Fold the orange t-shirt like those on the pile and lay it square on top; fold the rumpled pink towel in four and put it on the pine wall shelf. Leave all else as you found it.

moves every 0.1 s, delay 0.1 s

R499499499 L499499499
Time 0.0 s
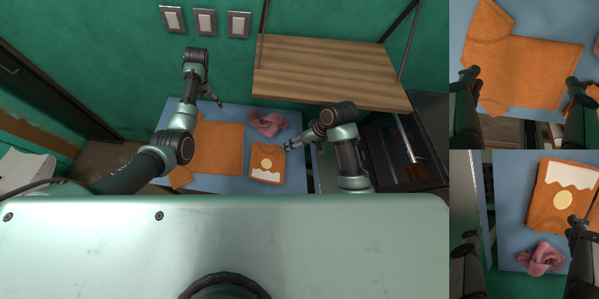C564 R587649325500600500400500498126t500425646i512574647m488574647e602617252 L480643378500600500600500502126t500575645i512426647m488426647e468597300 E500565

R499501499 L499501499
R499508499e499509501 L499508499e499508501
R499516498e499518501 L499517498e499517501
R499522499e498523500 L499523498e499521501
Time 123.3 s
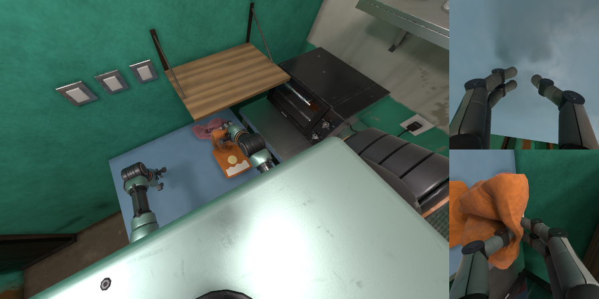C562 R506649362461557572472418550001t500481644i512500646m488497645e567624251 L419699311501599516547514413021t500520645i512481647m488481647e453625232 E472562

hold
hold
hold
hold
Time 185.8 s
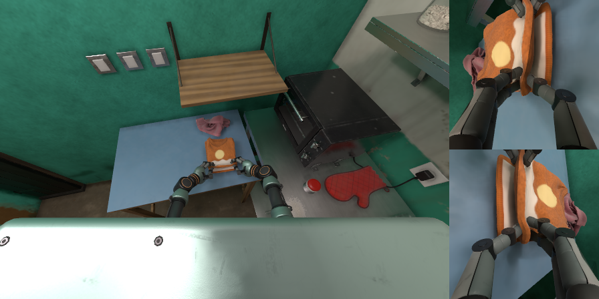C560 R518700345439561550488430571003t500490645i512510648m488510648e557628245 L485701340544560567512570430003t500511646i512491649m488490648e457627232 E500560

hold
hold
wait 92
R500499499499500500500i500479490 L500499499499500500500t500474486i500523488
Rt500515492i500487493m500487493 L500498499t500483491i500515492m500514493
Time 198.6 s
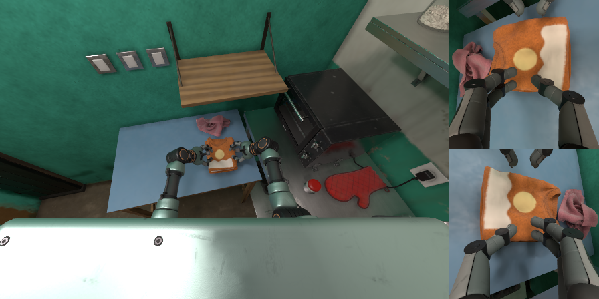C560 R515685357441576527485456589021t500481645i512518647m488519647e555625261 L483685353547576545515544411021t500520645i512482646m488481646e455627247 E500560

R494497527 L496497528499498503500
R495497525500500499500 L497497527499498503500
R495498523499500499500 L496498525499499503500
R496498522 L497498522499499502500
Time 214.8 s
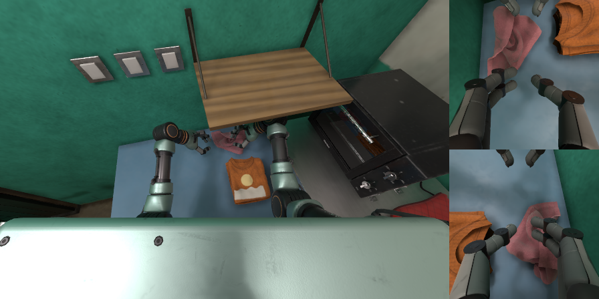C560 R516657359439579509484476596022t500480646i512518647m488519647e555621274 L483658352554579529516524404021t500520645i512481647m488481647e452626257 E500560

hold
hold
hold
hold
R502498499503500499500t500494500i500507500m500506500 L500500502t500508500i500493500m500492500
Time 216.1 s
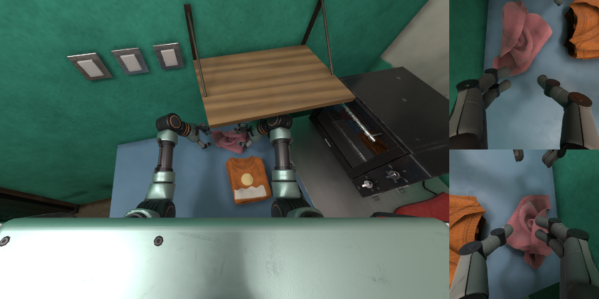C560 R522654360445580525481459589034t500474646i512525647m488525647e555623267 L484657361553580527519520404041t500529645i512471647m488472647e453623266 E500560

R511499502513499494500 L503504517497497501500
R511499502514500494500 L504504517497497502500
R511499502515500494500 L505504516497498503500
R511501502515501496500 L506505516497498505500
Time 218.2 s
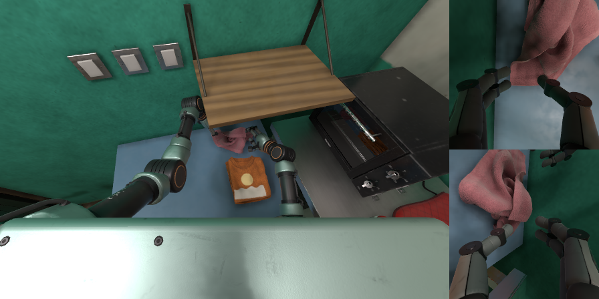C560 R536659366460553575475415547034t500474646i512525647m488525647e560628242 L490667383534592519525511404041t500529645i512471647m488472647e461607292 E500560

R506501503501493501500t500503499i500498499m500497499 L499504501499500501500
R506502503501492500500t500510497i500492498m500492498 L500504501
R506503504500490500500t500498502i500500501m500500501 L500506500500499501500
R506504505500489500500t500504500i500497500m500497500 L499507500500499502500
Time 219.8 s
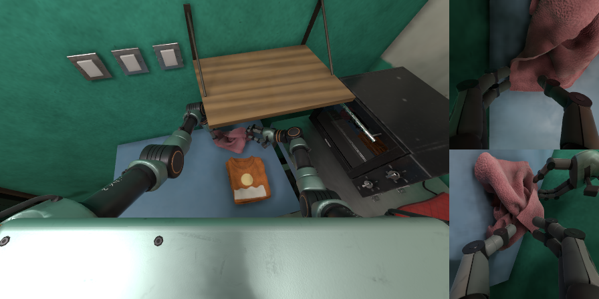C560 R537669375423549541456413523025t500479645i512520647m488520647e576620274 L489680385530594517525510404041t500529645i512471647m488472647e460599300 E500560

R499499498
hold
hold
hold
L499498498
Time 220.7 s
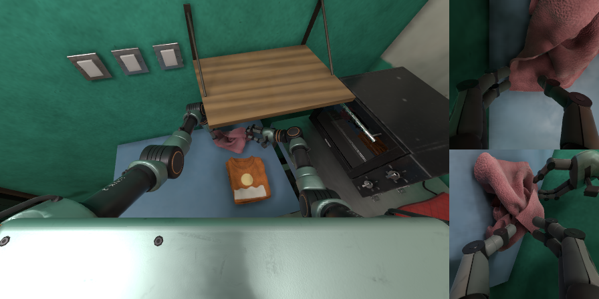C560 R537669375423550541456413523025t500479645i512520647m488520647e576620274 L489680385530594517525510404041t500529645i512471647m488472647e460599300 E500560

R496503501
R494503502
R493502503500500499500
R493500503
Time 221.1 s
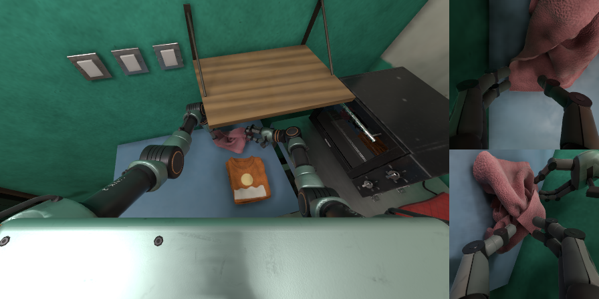C560 R535670376423549540456413523025t500479645i512520647m488520647e575619276 L489680385530594517525510404041t500529645i512471647m488472647e460599300 E500560

R492499502
R493498502
R493497503
R495496502
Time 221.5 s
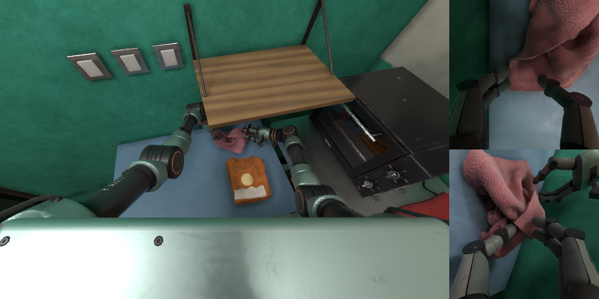C560 R532671377423550540455413523025t500479645i512520647m488520647e573619277 L489680385530594517525510404041t500529645i512471647m488472647e460599300 E500560

R496496501
R496496500
R497497500
hold
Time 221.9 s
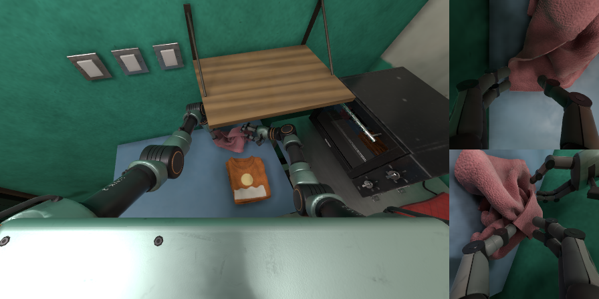C560 R530669379423550540455413523025t500479645i512520647m488520647e572619278 L489680385530594517525510404041t500529645i512471647m488472647e460599300 E500560

R499498499
R499498499
hold
hold
hold
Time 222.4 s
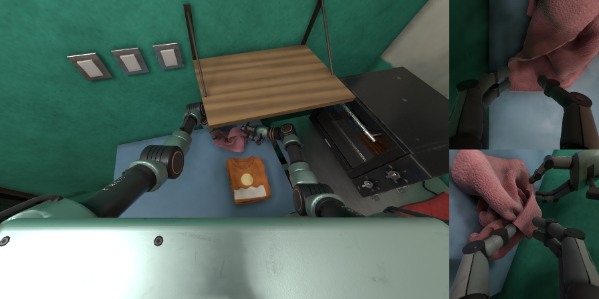C560 R530669379423550540455413523025t500479645i512520647m488520647e571619278 L489680385530594517525510404041t500529645i512471647m488472647e460599300 E500560

hold
R498499499
R496498498
R494498498
R494498498
R494497498
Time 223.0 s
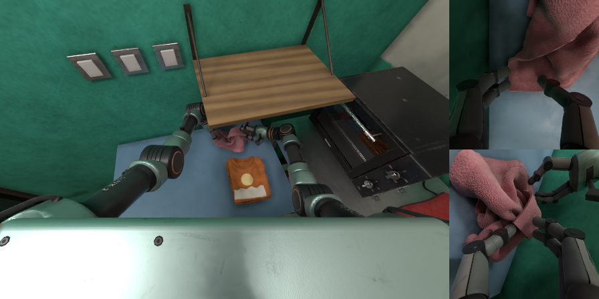C560 R529669378423550540455413523025t500479645i512520647m488520647e571619278 L489680385530594517525510404041t500529645i512471647m488472647e460599300 E500560

R495497498
R496497498
R498497498
hold
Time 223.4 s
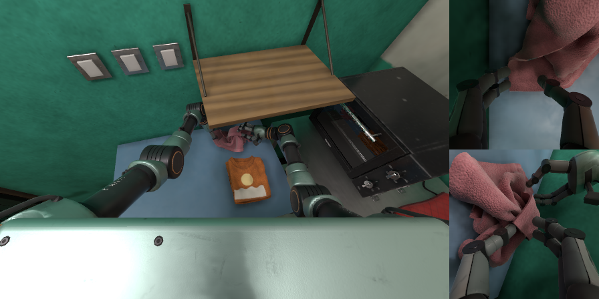C560 R527668378423550540455413523025t500479645i512520647m488520647e569619277 L489680385530594517525510404041t500529645i512471647m488472647e460599300 E500560

R499498499
hold
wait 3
R499499499498500497500
R498499499496500494500
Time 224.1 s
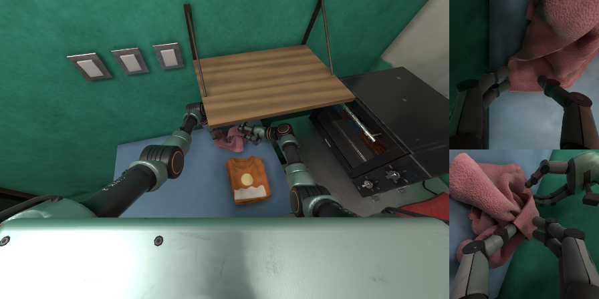C560 R526668378423550540455413523025t500479645i512520647m488520647e569620277 L489680385530594517525510404041t500529645i512471647m488472647e460599300 E500560

R497497500494500491500
R497498500494500489500
R497498501495500489500
R497499500495500491500
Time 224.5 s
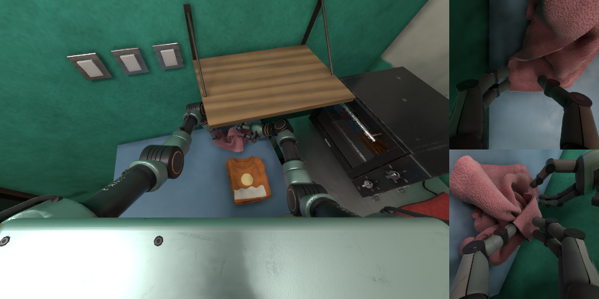C560 R526668378430562536445422529025t500479645i512520647m488521647e566619278 L489680385530594517525510404041t500529645i512471647m488472647e460599300 E500560

R499498499497500495500
R500499499
hold
hold
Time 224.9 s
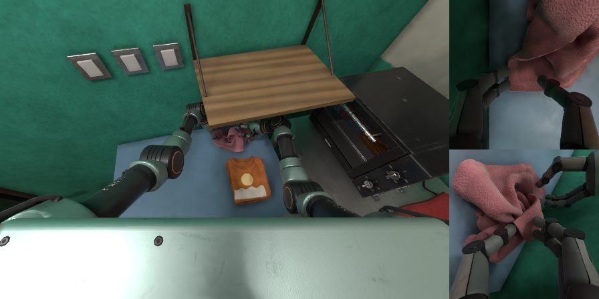C560 R525668378436569533439428532025t500479645i512520647m488521647e564618280 L490680385530594517525510404041t500529645i512471647m488472647e460599300 E500560

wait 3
Ri500499500m500499500
Rt500504500i500495500m500495500
hold
Rt500505500i500495500m500495500
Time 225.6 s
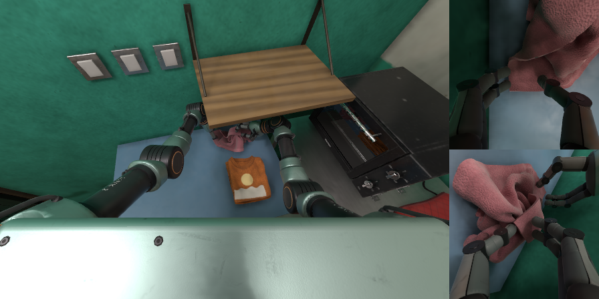C560 R525668378435569533439428532021t500480645i512518647m488519647e564618280 L489680385530594517525510404041t500529645i512471647m488472647e460599300 E500560

Rt500505500i500495500m500494500
Rt500504500i500495500m500495500
Rt500504500i500495500m500494500
Rt500505500i500495500m500494500
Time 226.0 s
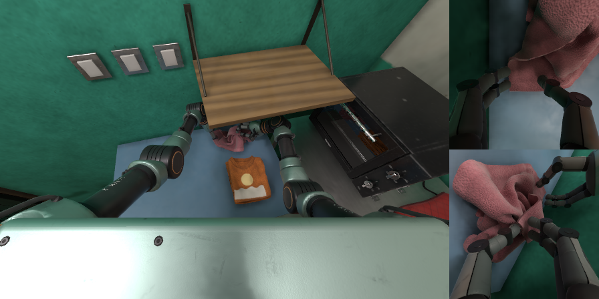C560 R525668378435569533439428532010t500486645i512513647m488512647e564618280 L489680385530594517525510404041t500529645i512471647m488472647e460599300 E500560

Ri500495500m500494500
Rt500505500i500495500m500494500
Rt500505500i500495500m500494500
Ri500495500m500494500
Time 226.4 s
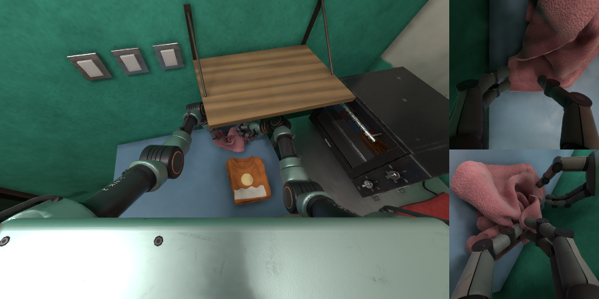C560 R525668378435569533439428532000t500490645i512507647m488507647e564618280 L489680385530594517525510404041t500529645i512471647m488472647e460599300 E500560

Rt500505500i500494500m500494499
Rt500502499i500496499m500496498
Rt500512495i500490496m500489495
Rt500522489i500483491m500482491
Rt500527484i500479488m500477488
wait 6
L499499498
L499501498500500501500
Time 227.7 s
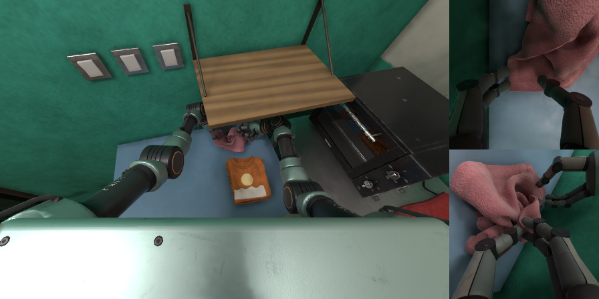C560 R525668378435569533439428532000t500493646i512504647m488503647e564618280 L489680385530594517525510404041t500529645i512471647m488472647e460599300 E500560

L499503499
L500503499
L499501499
hold
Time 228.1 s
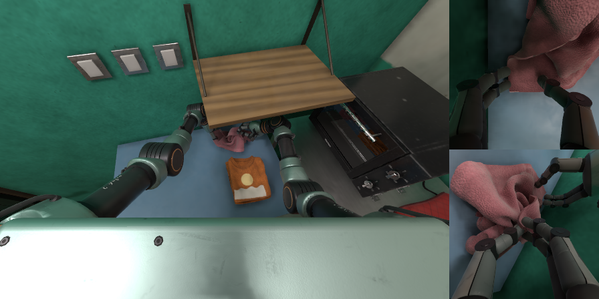C560 R525668378435569533439428532000t500493646i512504647m488503647e564618280 L489681385529594517525510404041t500529645i512471647m488472647e460598301 E500560

L499499498
L500500497
L500500498
hold
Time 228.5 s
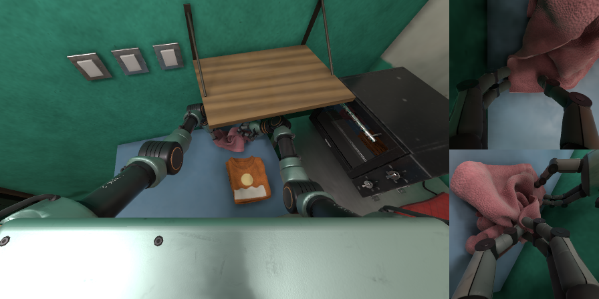C560 R525668378435569533439428532000t500493646i512504647m488503647e564618280 L489682385529594517525510404041t500529645i512471647m488472647e460597302 E500560

L500499498
L500500498
hold
hold
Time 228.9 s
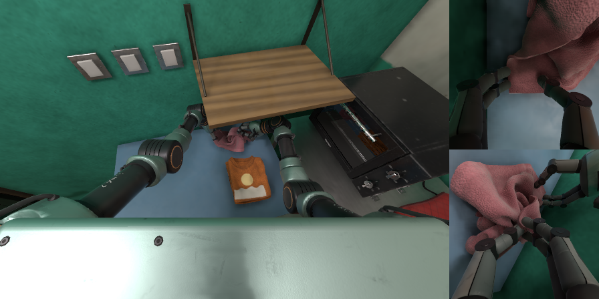C560 R525668378435569533439428532000t500493646i512504647m488503647e564618280 L489682386529594517525510404041t500529645i512471647m488472647e460596303 E500560

Li500502500m500501500
Lt500496500i500506500m500505500
L500500498
Lt500495500i500506500m500505500
Lt500496500i500506500m500505500
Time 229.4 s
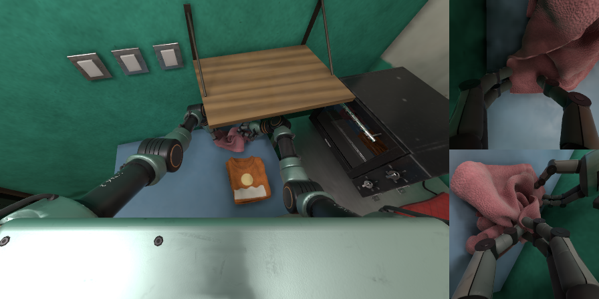C560 R525668379435569533439428532000t500493646i512504647m488503647e564618280 L490682386529594517525509404035t500527645i512475647m488475647e460595304 E500560

L499500498t500496500i500506500m500505500
Lt500496501i500506500m500505500
L499500498t500496501i500506500m500505500
Lt500496500i500506500m500505500
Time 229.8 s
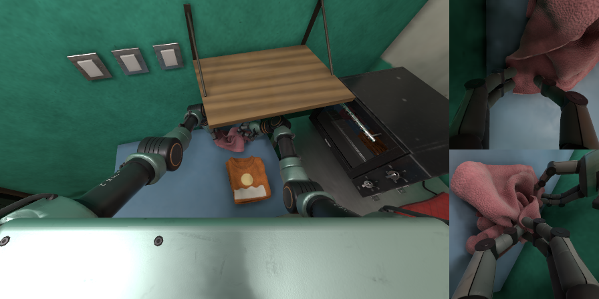C560 R525668379435569533439428532000t500493646i512504647m488503647e564618280 L490683386529594517525509404025t500523645i512482647m488480647e459594304 E500560

Lt500495500i500506500m500505500
L499501499t500495500i500506500m500505500
Lt500495500i500506500m500505500
Lt500495500i500506500m500505500
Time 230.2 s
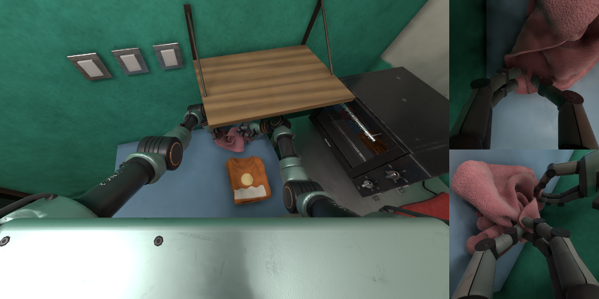C560 R525668379435569533439428532000t500493646i512504647m488503647e564618280 L490683386529594517525510404014t500518645i512488647m488485647e459593305 E500560

Lt500495500i500506499m500505500
Lt500495500i500506499m500506500
Lt500495500i500506500
L500501495t500494500i500505500m500506500
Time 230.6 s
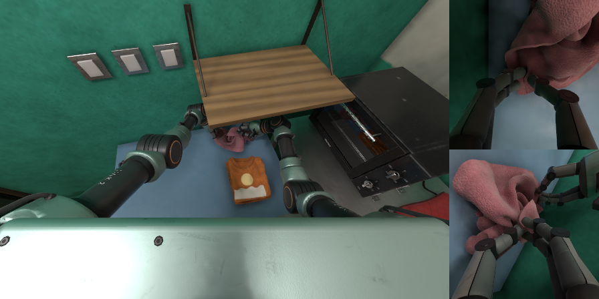C560 R525668379435569533439428532000t500493646i512504647m488503647e564618280 L489682386529594518525510404005t500513646i512495647m488488647e459593305 E500560

L500501495499500500500t500494500m500507500
Lt500493499m500507499
Lt500498499m500508499
Lt500495498m500504498
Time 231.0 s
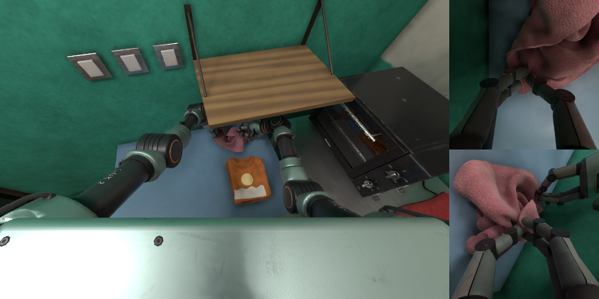C560 R525668379435569533439428532000t500493646i512504647m488503647e564618280 L490682387529594517525510404000t500511647i512496648m488490648e459592306 E500560

Lt500486493i500511495m500511495
L500501494t500477488i500517491m500518491
Lt500472484i500521488m500521489
Lm500521490
L500501496
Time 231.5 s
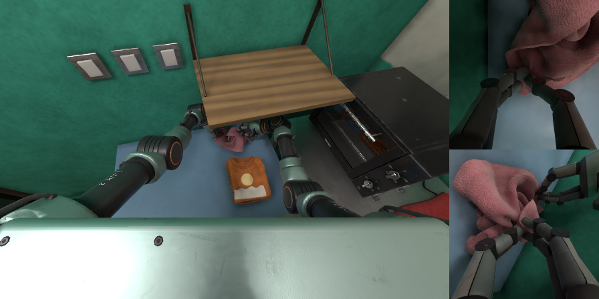C560 R525668379435569533439428532000t500493646i512504647m488503647e564618280 L490682386529594517525510404000t500509646i512498647m488492647e460594304 E500560

hold
hold
hold
hold
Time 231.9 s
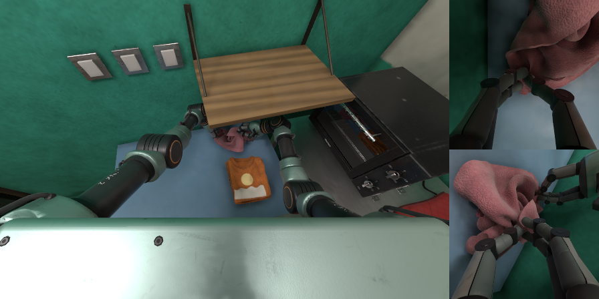C560 R525668379435569533439428532000t500493646i512504647m488503647e564618280 L490682386529594517525510404000t500508646i512498647m488492647e460593305 E500560

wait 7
L499500496
hold
hold
R500496498499501500500 L499497495500501500500
R499493498498502500500 L499493494
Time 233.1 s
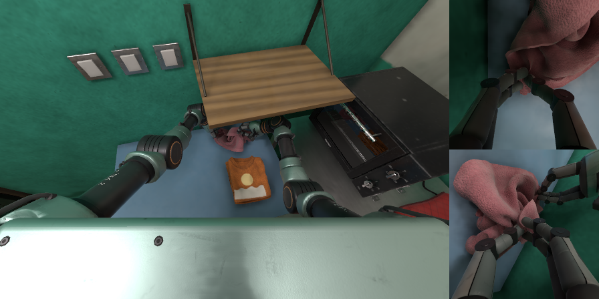C560 R525668379435569533439428532000t500493646i512504647m488503647e564618280 L490682386529594517525510404000t500508646i512498647m488492647e459593305 E500560

R499491498498502500500 L499489495501502499500
R500490498497502500500 L498486495502502498500t500480489i500516492m500516493
R500488497496503500500 L497484494502503498500t500486493i500511494m500511495
R499486497496504501500 L497482494501503499500t500487494i500510495m500510496
